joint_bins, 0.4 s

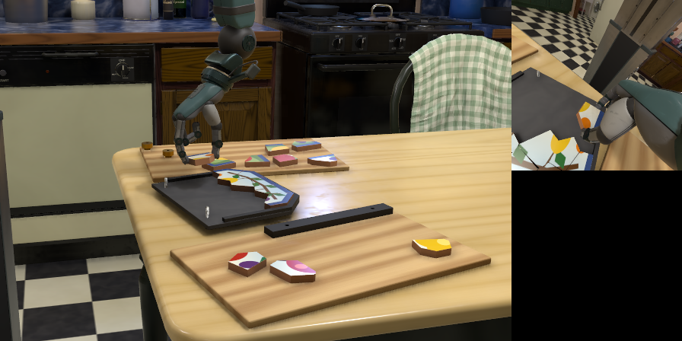R joints -40 80 93 41 -158, 314 179 824, 15 -16 -97, -92 -38 -8, 29, tips 15 17 125, 15 76 126, 7 45 63. Torso joints 877. Base. Camera 409 -1138 1198, 1 96 -29, 100 0 2

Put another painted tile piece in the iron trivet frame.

124 137 116 138 106 35 128 128 128 128 128 128 128 128 128 128 128 128 128
